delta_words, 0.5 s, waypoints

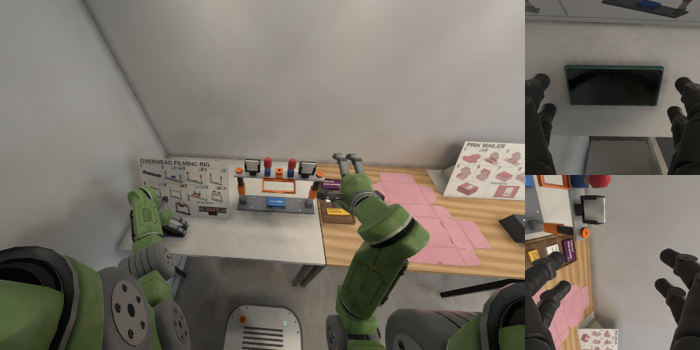R 223 417 337, 6 50 86, 0 -87 50, 100, tips 19 -58 146, 18 58 147, -18 57 147, -18 -58 147. L -431 826 363, 1 100 1, 100 -1 -6, 126, tips 18 74 146, 18 -74 146, -18 -73 147, -18 74 146. Base. Camera 1668, 0 77 64, 100 0 0

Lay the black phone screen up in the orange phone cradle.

R open 1t500500500i500500500m500500500r500500500 L right 2 down 30 near 2 tipaway 0i500500501m500500500r500500500 B500500500
